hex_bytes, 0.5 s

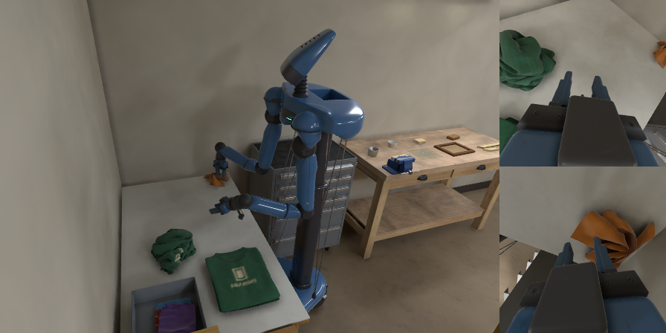R -166 1133 1933, 1 100 -1, -84 1 54, 41. L -156 1022 1401, -72 55 43, 49 -3 87, 40. Base. Camera 1206, 1 48 88, 100 -3 0

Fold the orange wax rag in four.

7FA7D38C77F77F96EB8FF7179B78DC6D79D2907927800800800
